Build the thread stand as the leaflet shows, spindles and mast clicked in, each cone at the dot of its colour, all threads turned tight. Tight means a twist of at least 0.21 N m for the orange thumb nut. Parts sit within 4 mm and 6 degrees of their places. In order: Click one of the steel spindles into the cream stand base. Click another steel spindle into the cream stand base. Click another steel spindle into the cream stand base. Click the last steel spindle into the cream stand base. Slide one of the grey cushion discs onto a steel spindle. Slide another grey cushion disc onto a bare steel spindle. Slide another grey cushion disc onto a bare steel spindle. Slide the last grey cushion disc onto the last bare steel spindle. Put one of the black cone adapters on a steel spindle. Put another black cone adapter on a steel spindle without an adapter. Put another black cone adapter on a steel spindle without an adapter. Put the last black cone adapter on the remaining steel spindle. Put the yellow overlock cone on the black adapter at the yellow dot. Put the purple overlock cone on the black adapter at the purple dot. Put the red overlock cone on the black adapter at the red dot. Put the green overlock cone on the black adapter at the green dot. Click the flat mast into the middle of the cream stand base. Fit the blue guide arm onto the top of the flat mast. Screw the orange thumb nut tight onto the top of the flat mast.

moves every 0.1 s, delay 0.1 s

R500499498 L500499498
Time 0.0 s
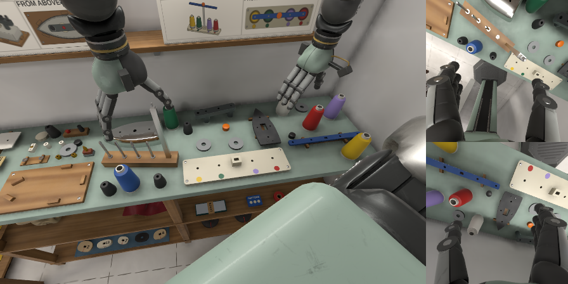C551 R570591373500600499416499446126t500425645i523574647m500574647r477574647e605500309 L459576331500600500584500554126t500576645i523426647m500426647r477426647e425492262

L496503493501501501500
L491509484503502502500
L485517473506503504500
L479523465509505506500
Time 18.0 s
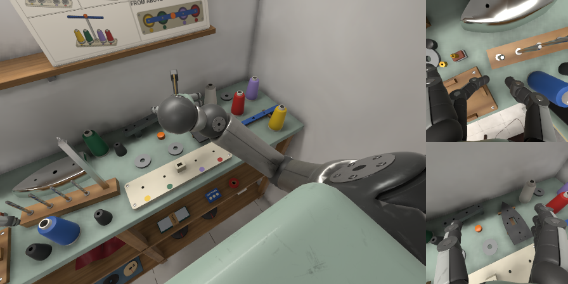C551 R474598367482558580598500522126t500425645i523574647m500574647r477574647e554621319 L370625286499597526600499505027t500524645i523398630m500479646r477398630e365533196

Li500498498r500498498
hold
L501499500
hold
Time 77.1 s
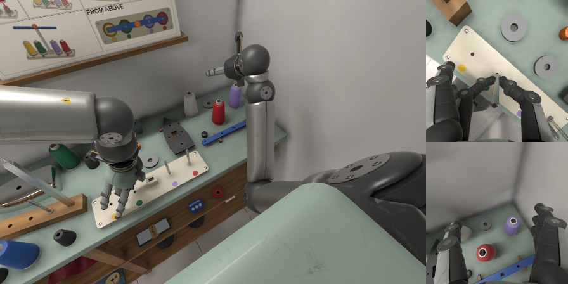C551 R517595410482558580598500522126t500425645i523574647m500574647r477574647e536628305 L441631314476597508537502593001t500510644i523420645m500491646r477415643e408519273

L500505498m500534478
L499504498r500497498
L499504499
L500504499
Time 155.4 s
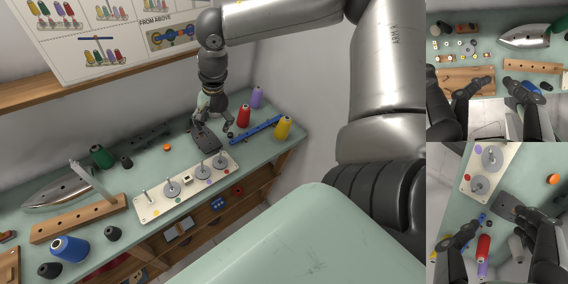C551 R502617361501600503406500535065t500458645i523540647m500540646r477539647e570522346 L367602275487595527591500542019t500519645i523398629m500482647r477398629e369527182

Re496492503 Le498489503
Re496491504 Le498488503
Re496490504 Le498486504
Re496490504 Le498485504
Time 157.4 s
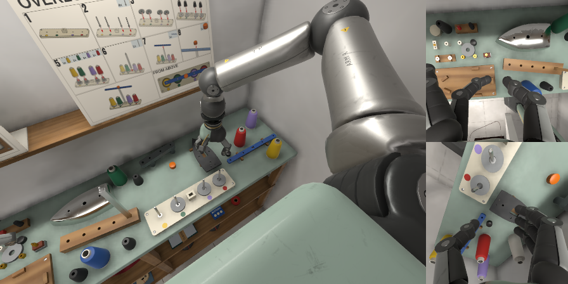C551 R502650361501600503406500535065t500458645i523540647m500540646r477539647e563538352 L367635275487595527591500542019t500519645i523398629m500482647r477398629e366536188

hold
L493505501t500501500m500499500
L484512504499501500500t500505500m500495500e497509508
L476518508497502499500t500508500m500492500e496512516
L471521511497502499500t500511500m500489500e495516521
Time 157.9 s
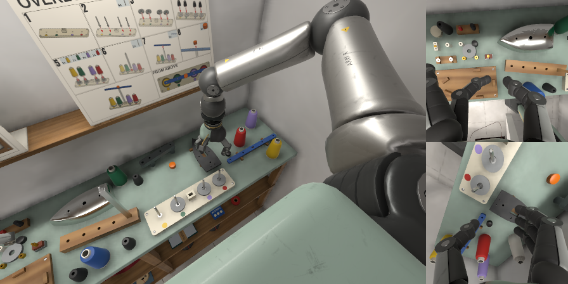C551 R501650361501600503406500535065t500458645i523540647m500540646r477539647e563538352 L364637276487595527591501541022t500521645i523398629m500481647r477398629e365538189

L469523511497502499500t500512500m500489500e496518522
L468526506496502498500t500512500m500488500e497516523
L468526502496503499500t500512500m500488500e498513524
L469525500496503499500t500511500m500490500e498510523
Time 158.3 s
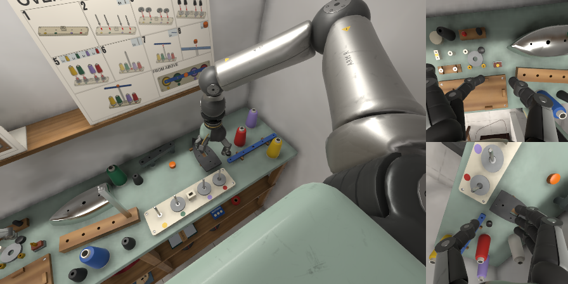C551 R502649361501600503406500535065t500458645i523540647m500540646r477539647e564537351 L351647280491597521592500538047t500533645i523398629m500468647r477398629e364544197

L470528495496503499500e499513523
L470530493497502499500e500513523
L473531493497502500500
L478532493497502500500
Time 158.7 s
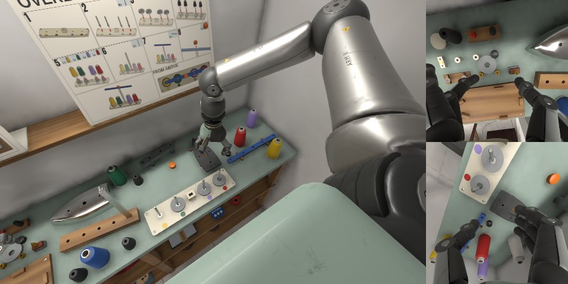C551 R502650361501600503406500535065t500458645i523540647m500540646r477539647e563537351 L337661279494599516594500534066t500542645i523398629m500459647r477398629e363550207

L485530494498501500500
L492525496
L497514498
L500506499
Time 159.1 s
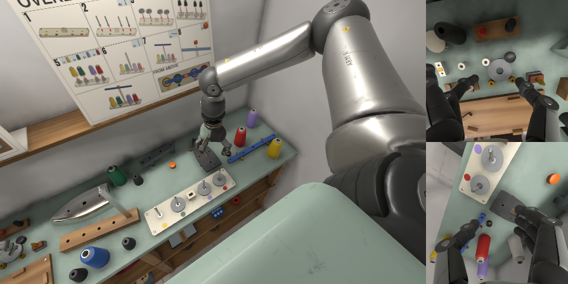C551 R502650361501600503406500535065t500458645i523540647m500540646r477539647e564537351 L329674276495599513595501532067t500543645i523398629m500459647r477398629e364557214

hold
L501499499
hold
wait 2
L502500500
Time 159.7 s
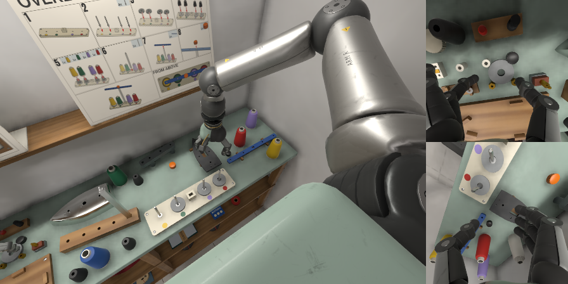C551 R502650361501600503406500535065t500458645i523540647m500540646r477539647e563537351 L329676276494599513595501532067t500543645i523398629m500459647r477398629e364558215

L502502500
L502503501
L503503502
L503503502
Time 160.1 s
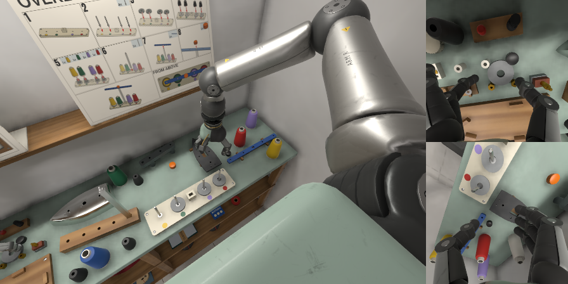C551 R502650361501600503406500535065t500458645i523540647m500540646r477539647e563537351 L329677277494599513595501533067t500543645i523398629m500459647r477398629e365558216

L503504501
L503504501
L502504501
L501503501
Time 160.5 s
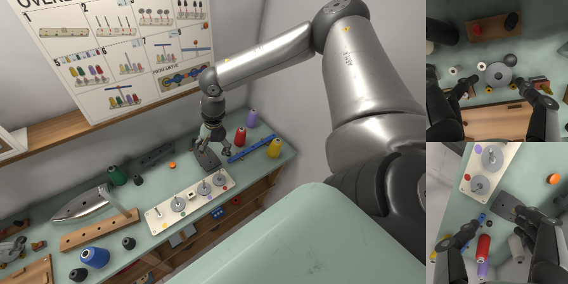C551 R502650361501600503406500535065t500458645i523540647m500540646r477539647e563537351 L330680278494599513595501532067t500543645i523398629m500459647r477398629e365560217

L501504500
L502504499
L502504499
L501503500
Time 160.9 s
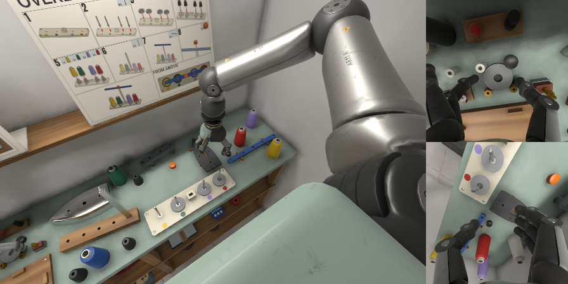C551 R502650361501600503406500535065t500458645i523540647m500540646r477539647e563537351 L330682278494599513595501533067t500543645i523398629m500459647r477398629e365561218

L501502500
L501501500
L501502499
L501502499
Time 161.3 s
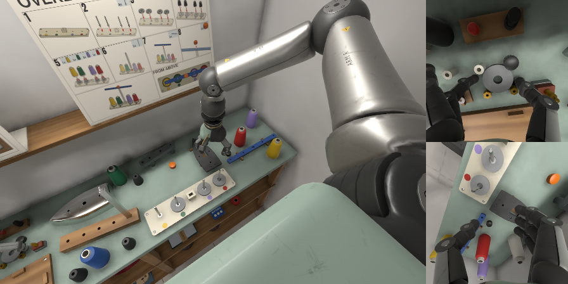C551 R502650361501600503406500535065t500458645i523540647m500540646r477539647e563537351 L330683278494599513595501532067t500543645i523398629m500459647r477398629e366562219

L501499499
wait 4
Lt500500499
Lm500501500
Lt500496500m500504500
L501499499t500495500m500505500
Lt500495500m500505500
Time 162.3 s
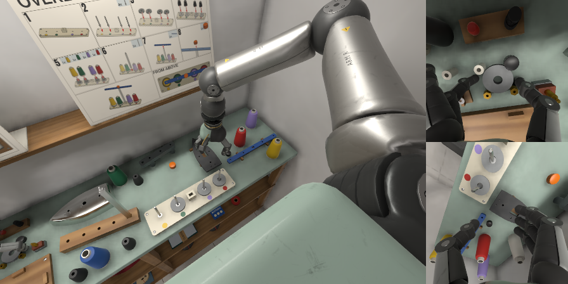C551 R502650361501600503406500535065t500458645i523540647m500540646r477539647e563537351 L330683278494599513595501532063t500541645i523398629m500461647r477398629e366562219

Lt500495500m500505500
Lt500495500m500505500
Lt500495500m500505500
Lt500495500m500505500
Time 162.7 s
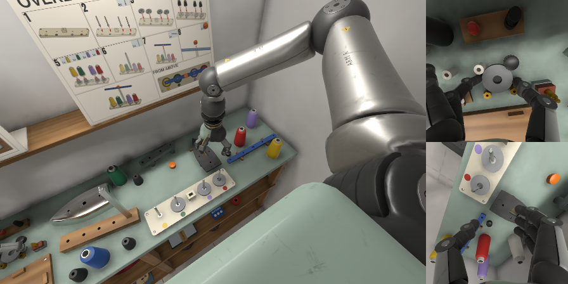C551 R502650361501600503406500535065t500458645i523540647m500540646r477539647e563537351 L330683278494599513595501532053t500537645i523398629m500466647r477398629e366562219

Lt500499500m500501500
Lt500496499i500502501m500508498r500501501
Lt500491499i500506505m500514497r500505504
Lt500489498i500506505m500517496r500506505
Lt500489498i500506505r500506505
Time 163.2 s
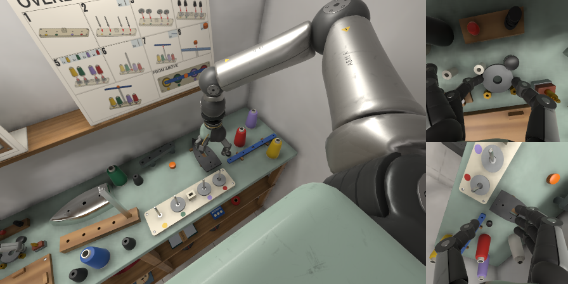C551 R502650361501600503406500535065t500458645i523540647m500540646r477539647e563537351 L330683278494599513595501532050t500536645i523401632m500468646r477400631e366562219

Lt500487497i500506505m500517496r500506505
L501500499t500488498i500507505r500507505
Li500507504r500507504
Li500507504r500507504
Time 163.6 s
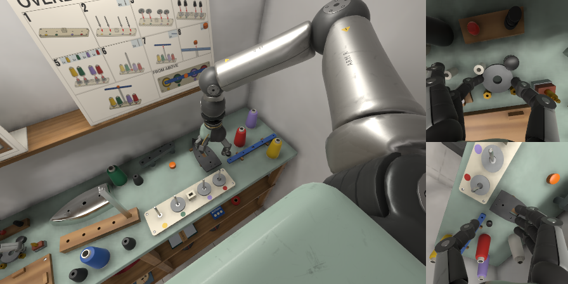C551 R502650361501600503406500535065t500458645i523540647m500540646r477539647e563537351 L330683278494599513595501532049t500535645i523408638m500468646r477408637e366562219

Li500507504r500507504
Li500507504r500507504
Lr500507504
Li500507504r500506503
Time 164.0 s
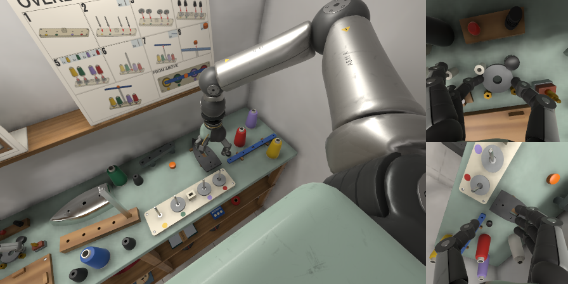C551 R502650361501600503406500535065t500458645i523540647m500540646r477539647e563537351 L330683278494599513595501532049t500535645i523411639m500468646r477416642e366562219

hold
hold
L502494499
L502488499
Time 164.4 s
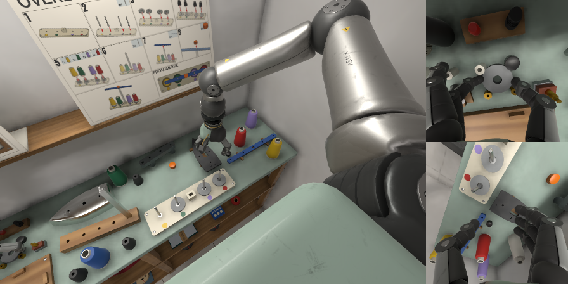C551 R502650361501600503406500535065t500458645i523540647m500540646r477539647e563537351 L330683278494599513595501532049t500535645i523412640m500468646r477421644e366562219

L502485500i500507504r500501501
L502484500i500507503
L503482499
L506479499500499500500
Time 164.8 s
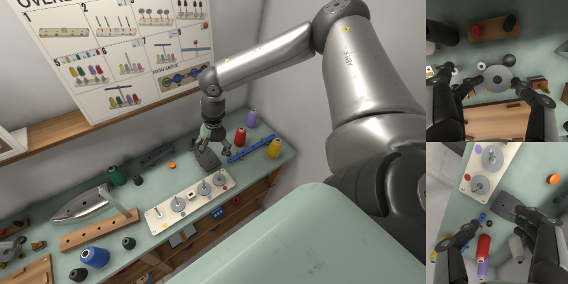C551 R502650361501600503406500535065t500458645i523540647m500540646r477539647e563537351 L331676278494599513595501532049t500535645i523422644m500468646r477422645e365558216

L519474498500496499500
L533468496501494498500
L543467495502493497500
L547470495502492496500
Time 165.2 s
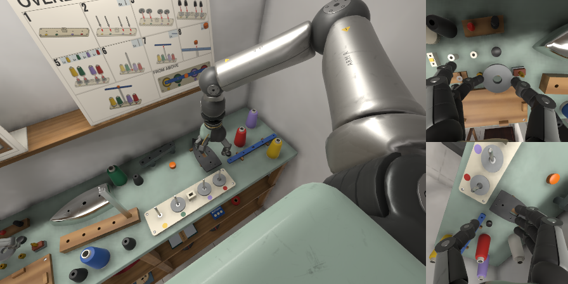C551 R502650361501600503406500535065t500458645i523540647m500540646r477539647e564537351 L340666277495599514592499538049t500535645i523422645m500468646r477422645e364553209

L550471497502491495500
L549473498502491494500
L549474499502491493500
L551475500502490493500
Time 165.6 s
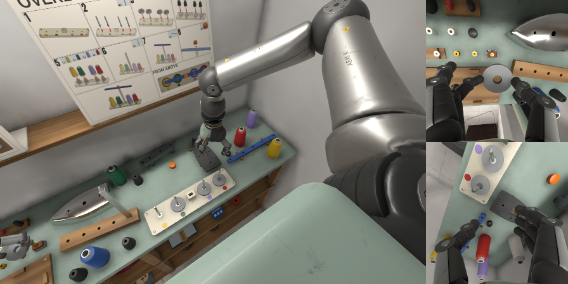C551 R502650361501600503406500535065t500458645i523540647m500540646r477539647e563537351 L361654276500599517586491550049t500535645i523422645m500468646r477422645e363549198

L551475501502489493500e501492496
L551475503501489494500
L551476505500490495500
L551477507500490496500
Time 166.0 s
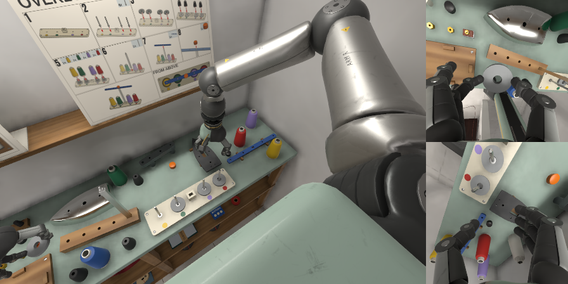C551 R502650361501600503406500535065t500458645i523540647m500540646r477539647e563538352 L383643277506598520576483563049t500535645i523422645m500468646r477422645e364546195

L550479510499489497500
L551480512498489498500
L552482514497489500500e506482555
L551484516496489502500
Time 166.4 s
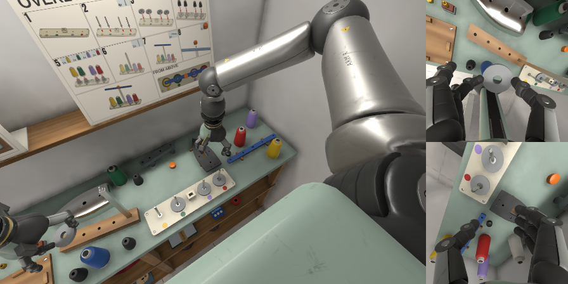C551 R502650361501600503406500535065t500458645i523540647m500540646r477539647e563537352 L405634282506598519564481575049t500535645i523422645m500468646r477422645e364543205

L551487520496489503500
L551492522495490504500
L551498524495490504500e540483580
L550504526496490505500e549481576
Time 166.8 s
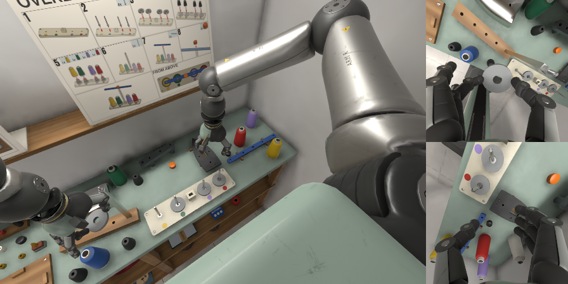C551 R502650361501600503406500535065t500458645i523540647m500540646r477539647e563537351 L427630290498599513552490585049t500535645i523422645m500468646r477422645e371535235

L546512527496491505500e553491568
L543521527496491505500e558497561
L536531525497492504500e553510550
L528537521499493503500
